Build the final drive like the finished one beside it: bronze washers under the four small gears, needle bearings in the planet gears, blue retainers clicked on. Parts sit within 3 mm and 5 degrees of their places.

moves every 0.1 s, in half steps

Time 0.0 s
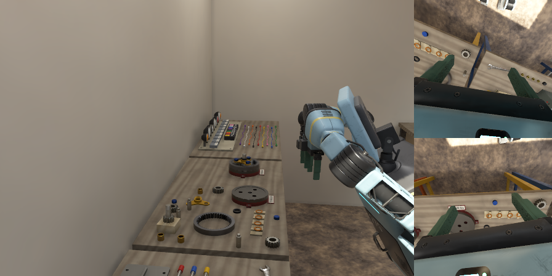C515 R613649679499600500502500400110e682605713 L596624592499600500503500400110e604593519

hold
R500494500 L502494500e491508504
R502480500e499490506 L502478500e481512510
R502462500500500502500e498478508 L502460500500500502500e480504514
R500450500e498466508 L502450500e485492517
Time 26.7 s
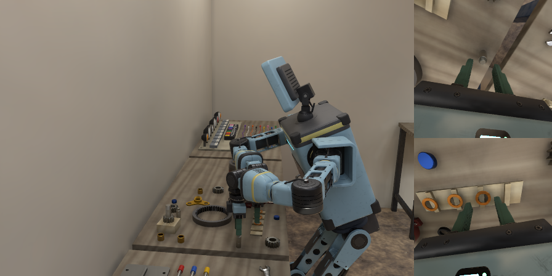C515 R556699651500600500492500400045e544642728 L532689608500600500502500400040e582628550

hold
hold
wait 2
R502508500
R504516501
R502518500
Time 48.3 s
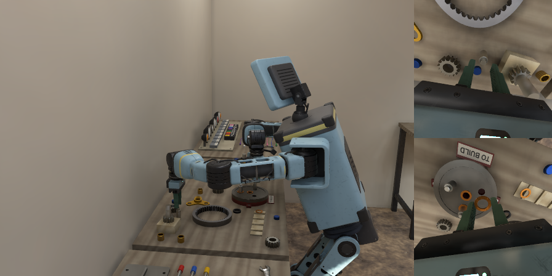C515 R562677717499600500535500406032e568632794 L469689670500600500482500402032e514630608

R505498590500490498500
R503526581500490500500
R502546558502490500500
R503550530502490500500
R500538510
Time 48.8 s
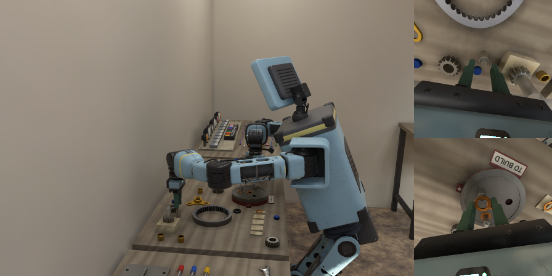C515 R563683735500600500543500410032e584636809 L469689670500600500482500402032e514630608

R500516502500498500500
hold
R500500500
hold
R500502500 L500502500
R500504500 L500504500
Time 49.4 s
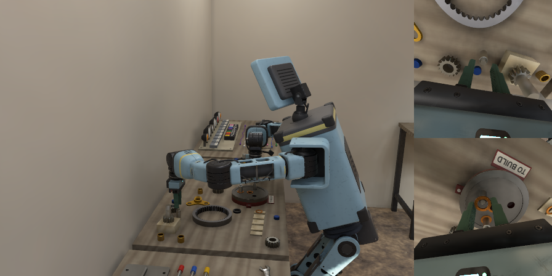C515 R563687735500600500545500411032e585637809 L469689670500600500482500402032e514630608

R500508500e500496500 L500504498
R500510500 L500504498
R500508498 L499506498
R502510499 L500508500
R500510500 L500508500
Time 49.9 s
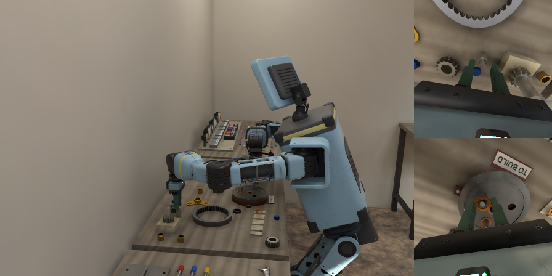C515 R563689735500600500545500411032e585638809 L469690670500600500482500402032e515631608

R500512500 L500510500
R500512500 L500510500
R500510500 L500508502
R500510500 L500508502
R500512500 L500510500
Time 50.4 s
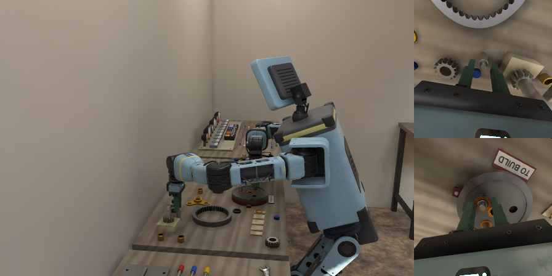C515 R563692735500600500545500411032e586639809 L469693670500600500482500402032e515632608

R500512500 L500510500
R500510500 L500510500
R500510500 L500510500
R500512500 L500510500
R500512500 L500508500
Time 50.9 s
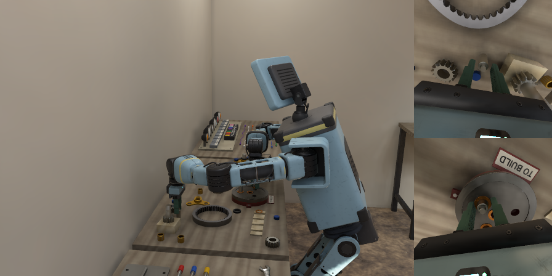C515 R563695735500600500545500411032e586641809 L469696670500600500482500402032e515634608

R500510500 L500508500
R500510500 L500508500
R500510500 L500510500
R500508500 L500508500
hold
